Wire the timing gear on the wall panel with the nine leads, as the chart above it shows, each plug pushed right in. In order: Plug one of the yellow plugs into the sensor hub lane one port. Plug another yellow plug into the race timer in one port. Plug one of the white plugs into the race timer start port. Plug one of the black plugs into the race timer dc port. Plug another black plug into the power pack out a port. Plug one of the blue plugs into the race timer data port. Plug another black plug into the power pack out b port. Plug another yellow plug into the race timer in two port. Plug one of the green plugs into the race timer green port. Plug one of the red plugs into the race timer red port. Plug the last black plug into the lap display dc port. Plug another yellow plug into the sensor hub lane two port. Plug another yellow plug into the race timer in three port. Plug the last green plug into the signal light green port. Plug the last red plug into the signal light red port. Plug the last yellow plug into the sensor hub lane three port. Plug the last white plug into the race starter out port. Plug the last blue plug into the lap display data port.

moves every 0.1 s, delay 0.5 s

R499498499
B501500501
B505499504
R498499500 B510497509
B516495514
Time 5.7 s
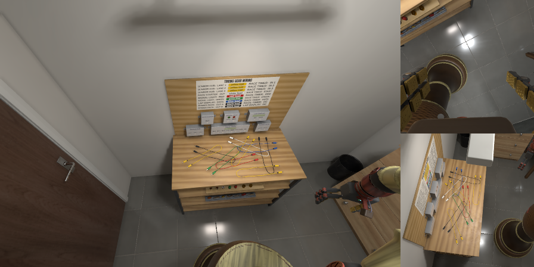C551 R652695304500600500595500468132e595549261 E519550

B521494518
B525493522
B529492526
B533492529
B536491531
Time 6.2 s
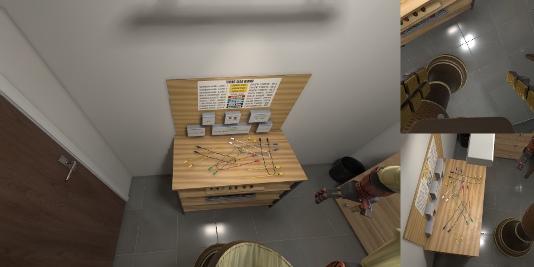C551 R653695305500600500595500468132e595549262 E519550

R498498499 B539490533
B541490535
B542490537
B542489537
B542489537
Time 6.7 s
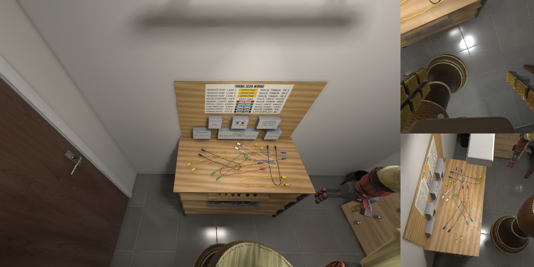C551 R652695304500600500595500468132e594549260 E519550

B541489536
B539490534
B537491532
B534491529
B531492526
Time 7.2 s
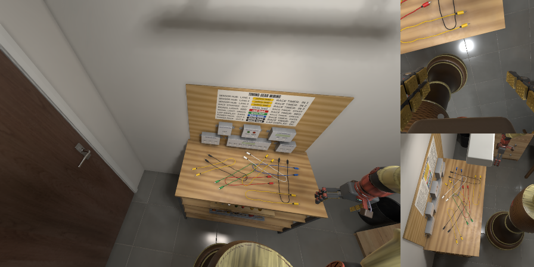C551 R652695304500600499595500468132e594549259 E519550

B527493523
B522494520
B517495515
B512497510
B507498506
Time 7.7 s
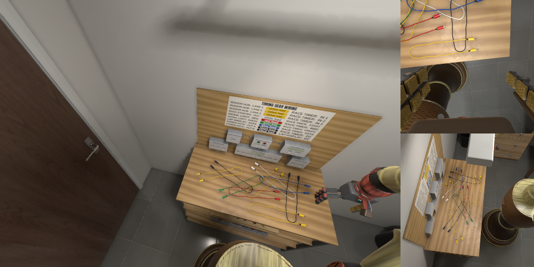C551 R652695303500600499595500468132e593549259 E519550

hold
hold
hold
hold
hold
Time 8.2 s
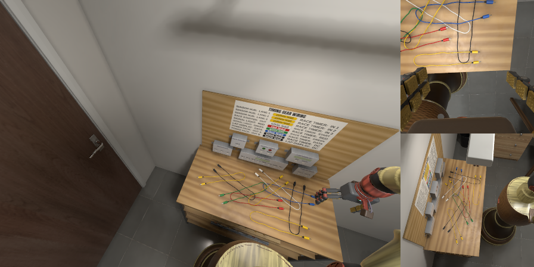C551 R652695303499600499595500468132e594549260 E519550

hold
hold
hold
R498497498e499504500
Re498505499
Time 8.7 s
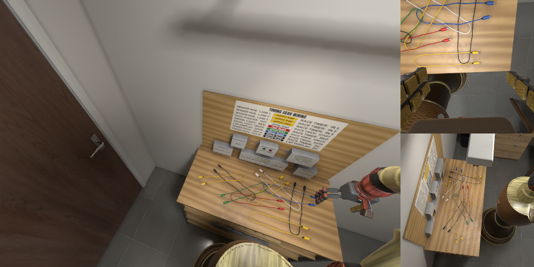C551 R652695304500600500595500468132e595549262 E519550

Re498506499
Re498506500
R499498500e498507499
Re497508499
Re496509498
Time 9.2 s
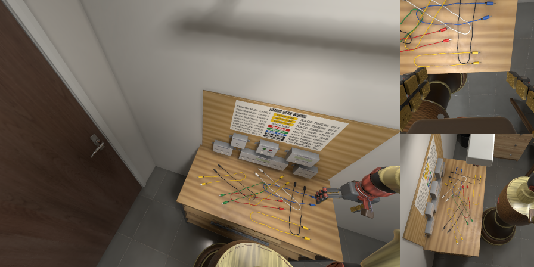C551 R652694304500600500595500468132e594548261 E519550

Re496510498
Re495511497
Re495511497
Re495512497
Re495512497
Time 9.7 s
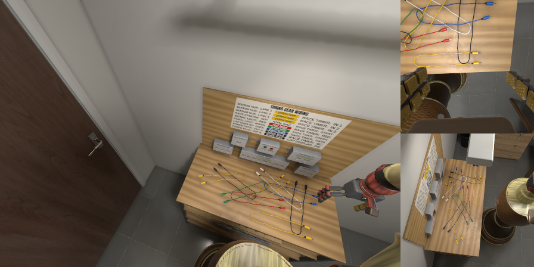C551 R652689304500600500595500468132e592546259 E519550

Re494513497
Re494513497
Re495513497
Re495513497
Re495513497
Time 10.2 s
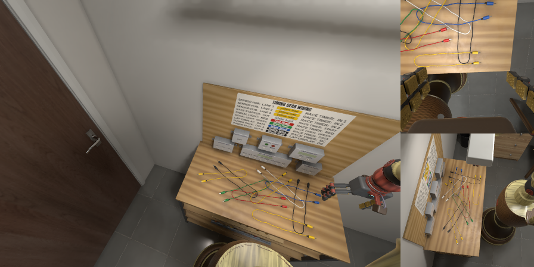C551 R652681304500600500595500468132e588543257 E519550

Re495513497
Re496513498
Re496513498
Re496513498
Re496513498
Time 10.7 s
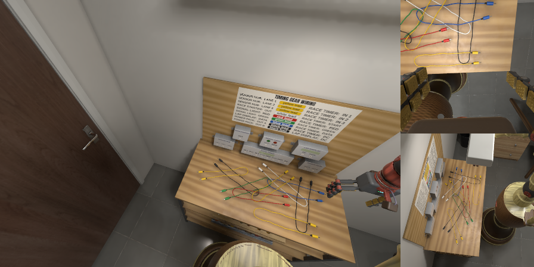C551 R652672304500600500595500468132e584540254 E519550

Re496513498
Re496513498
R498498499e497513498
Re496513498
Re496514498
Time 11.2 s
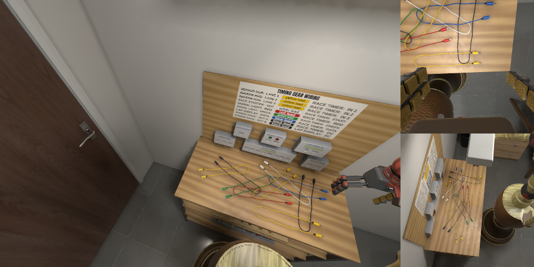C551 R652664304500600500595500468132e581538251 E519550

Re497514498
Re497514499
Re498514499
Re498514499
Re498513499
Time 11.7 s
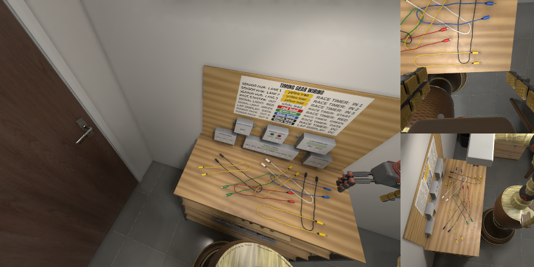C551 R652655304500600500595500468132e578536249 E519550

Re498513499
Re498513499
Re498513499
Re498513499
Re498513499
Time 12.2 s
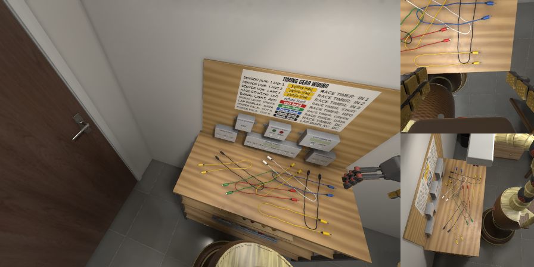C551 R652647304500600500595500468132e575535247 E519550

Re499513499
Re499513500
Re499513500
Re499513500
Re499513500
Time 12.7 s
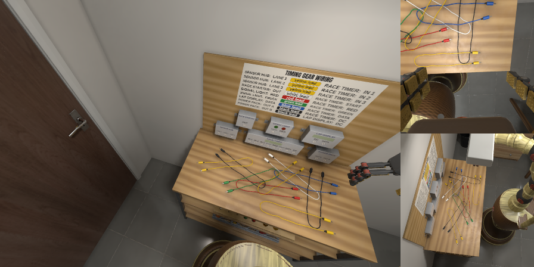C551 R652640304500600500595500468132e573534246 E519550

Re499513500
Re499513500
R499499499e500513500
Re500513500
Re500513500
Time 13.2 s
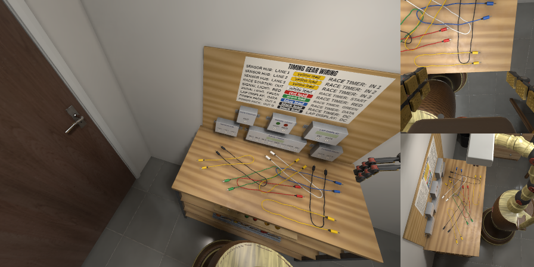C551 R652632304500600500595500468132e571533244 E519550

Re500513500
Re500513500
Re500513500
Re500513500
Re500513500
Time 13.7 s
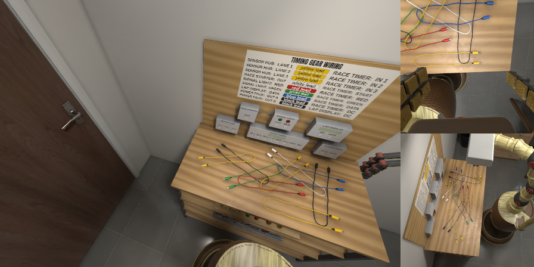C551 R652625304500600500595500468132e570533244 E519550

Re500513501
Re500513501
Re501513501
R499499499e501513501
Re501513501
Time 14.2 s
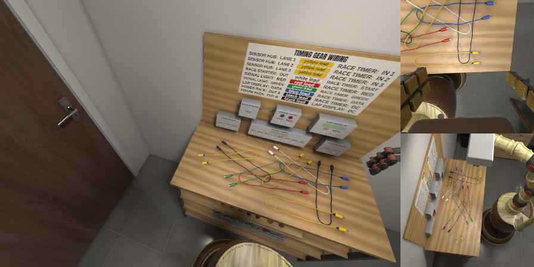C551 R652618304500600500595500468132e569532243 E519550

Re501512501
Re501509501
Re501506501
hold
Re502502501
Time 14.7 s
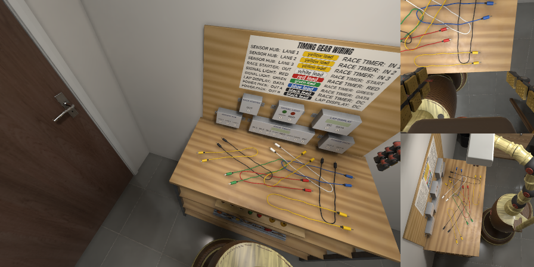C551 R653611304500600500595500468132e569532242 E519550

hold
hold
hold
E496500
E476499
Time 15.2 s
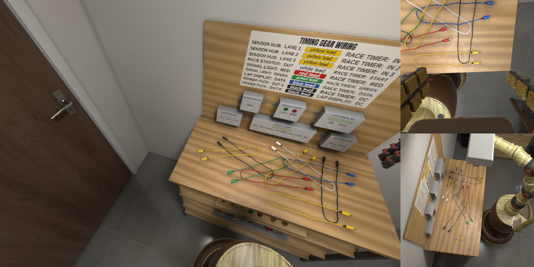C551 R653608304500600500595500468132e568532242 E519550

E445497
E411494
E387493
E380493
E393494
R499499499 E422495
hold
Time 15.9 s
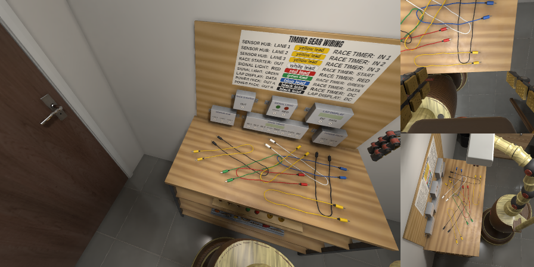C551 R646608316500600500597500476132e567532248 E514550

hold
hold
hold
hold
hold
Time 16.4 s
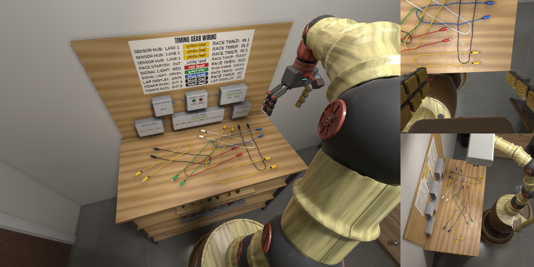C549 R578608380500600499595500531132e548533280 E482548

hold
R497502501501503500460
R494506505502506501460
R490513511502509501460
R486520516503510501500
R481528522503511500460
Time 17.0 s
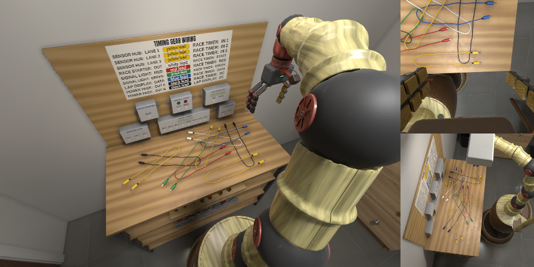C548 R568608385500600499593500538132e545533283 E478548

R479532526504512500460
R477535528504512501460
R477536528504512501460
R477536529504511500460
R476536529504511500460
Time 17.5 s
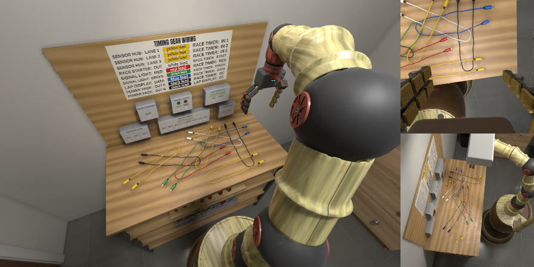C548 R563616391499600503597500524117e544534286 E478548

R476536529504511501460
R477537528504510501461
R477537528504510500500
R477537528505510500500
R478537527504510500500
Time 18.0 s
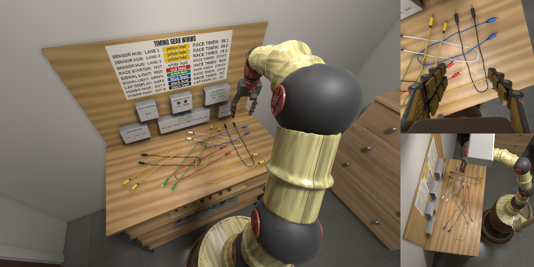C548 R551636406500600508600499502071e543538298 E478548

R479536526504510499500
R482532522504508499500
R486528516503506500500
R492520509502504500500
R496513505
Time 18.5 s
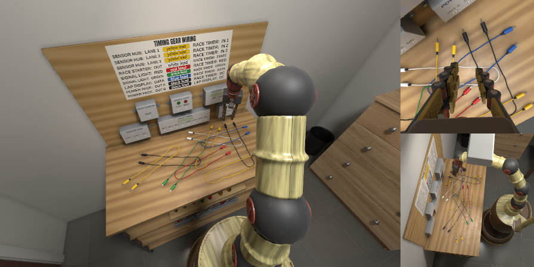C548 R539657421502599513599500483028e539546313 E478548

R499505501
R500501499
R500498499
hold
hold
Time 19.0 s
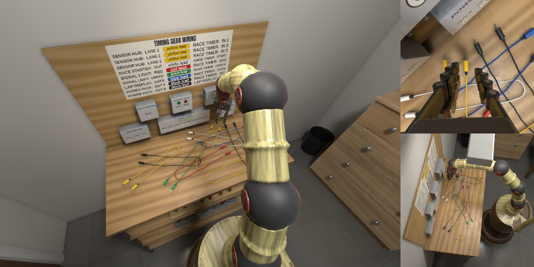C548 R532672430506599516596499471028e535555325 E478548

hold
R500497499
hold
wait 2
R498504496500500500494
R497512493
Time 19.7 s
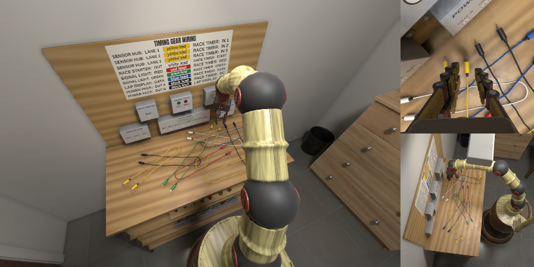C548 R532673431505599516596500471028e535556326 E478548

R496523491
R496529491
R498530493
R499524497501500501500
R500515499
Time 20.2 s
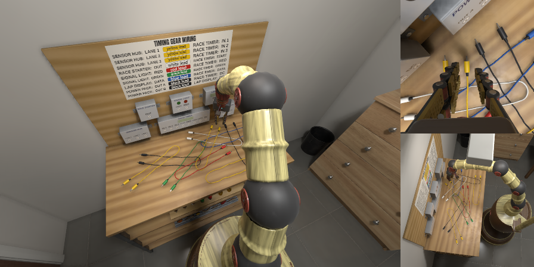C548 R531675430505599516596500471028e535556326 E478548

R500507499
R500502498
R500501498
hold
R500500499
